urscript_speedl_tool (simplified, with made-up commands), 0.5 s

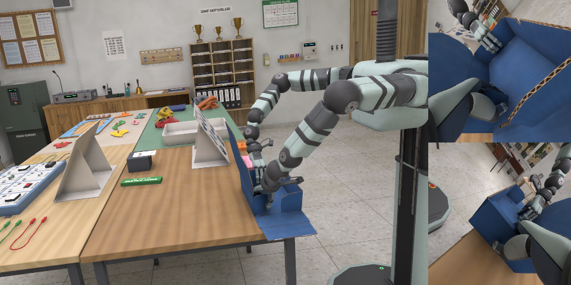R 146 549 1318, 0 100 1, 10 1 -99, 4, tips 19 45 98, 22 61 107, 3 61 104, -12 62 104. L 129 561 1088, -2 100 3, 39 3 -92, 5, tips 14 -37 101, 17 -66 106, 2 -43 105, -11 -52 101. Base. Camera 1355, -3 27 96, 100 10 0

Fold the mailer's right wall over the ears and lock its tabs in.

right: speedl(in_tool([-0.001, 0.000, -0.011, 0.00, 0.00, 0.00]), a=5)
right: rq_move(255)
right: set_thumb([0.000, 0.000, 0.000])
right: set_index([-0.004, -0.008, -0.004])
right: set_middle([0.001, -0.009, -0.004])
right: set_ring([0.000, -0.008, -0.003])
left: speedl(in_tool([0.000, 0.000, 0.000, 0.00, 0.00, 0.00]), a=5)
left: rq_move(254)
left: set_thumb([0.000, -0.008, -0.002])
left: set_index([0.000, 0.009, -0.002])
left: set_middle([0.001, 0.006, 0.000])
left: set_ring([0.000, 0.004, 0.000])
set_base([0.000, 0.000, 0.000])
